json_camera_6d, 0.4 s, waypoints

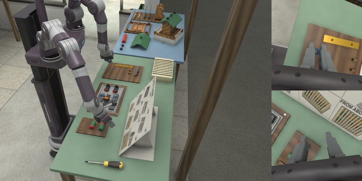R -145 179 1234, 31 53 79, 57 57 -60, 44. L -208 -242 1745, 9 30 95, 99 2 -11, 15. Base. Camera 1074, 5 -75 -66
{"right": {"position": [-0.145, 0.179, 1.234], "rotation": [0.766, -0.631, 0.125, 0.565, 0.567, -0.600], "gripper": 0.044}, "left": {"position": [-0.208, -0.242, 1.745], "rotation": [0.054, -0.954, 0.294, 0.994, 0.024, -0.106], "gripper": 0.015}, "base": [0.000, 0.000, 0.000]}

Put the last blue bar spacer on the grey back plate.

{"right": {"position": [-0.144, 0.179, 1.234], "rotation": [0.766, -0.631, 0.126, 0.565, 0.567, -0.599], "gripper": 0.045}, "left": {"position": [-0.219, -0.180, 1.655], "rotation": [-0.590, -0.750, 0.298, 0.805, -0.521, 0.284], "gripper": 0.010}, "base": [0.000, 0.000, 0.000]}
